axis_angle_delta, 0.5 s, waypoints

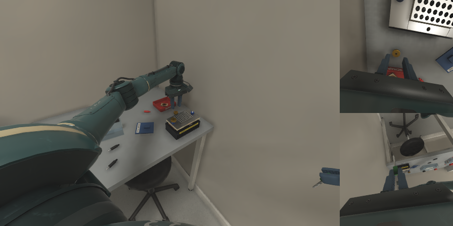R 409 -147 190, 21 67 -71, -95 32 2, 10. L 611 375 60, 0 -2 -100, -93 38 -1, 35. Base. Head 36 37. Camera 100 51 460, 65 47 -60, 58 -81 0

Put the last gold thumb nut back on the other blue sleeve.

right position: 0.0 0.0 0.0; gripper: 0.0
left position: 0.1 0.1 -4.4; rotation: 0.36 -0.93 -0.02 0.2
base: 0.0 0.0 0.0
